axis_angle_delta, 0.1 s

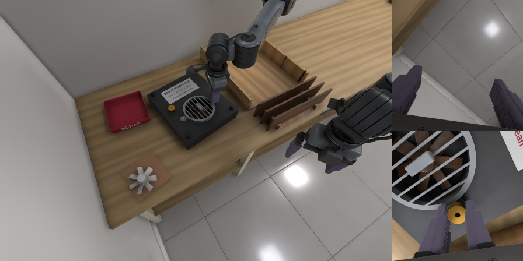R 293 -335 79, 0 1 -100, -77 -64 0, 24. L 463 7 162, 0 0 -100, 0 100 0, 94. Base. Camera 764 -181 628, -46 -23 -85, -43 90 -1

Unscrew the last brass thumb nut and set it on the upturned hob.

right position: 0.0 0.0 -0.4; rotation: -0.06 -0.11 0.99 4.0; gripper: 0.0
base: 0.0 0.0 0.0
